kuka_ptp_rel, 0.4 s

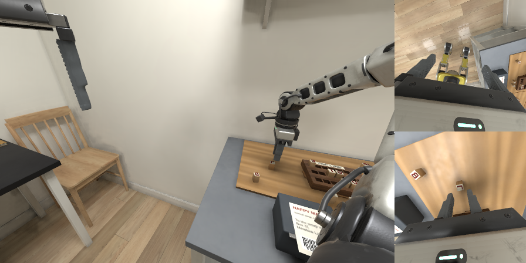R joints 3 130 -42 95 -45 59 -54, 277 -580 80, -1 0 -100, 48 -88 0, 32. L joints 128 10 -76 77 -55 115 -100, 341 5 356, 0 0 -100, 0 -100 0, 110. Torso joints 312. Base. Camera 112 -57 397, 71 -56 -43, -62 -78 0

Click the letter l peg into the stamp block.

R: PTP_REL {A1 -0.92, A2 -0.61, A3 0.77, A4 -0.13, A5 -0.41, A6 -0.45, A7 0.65}
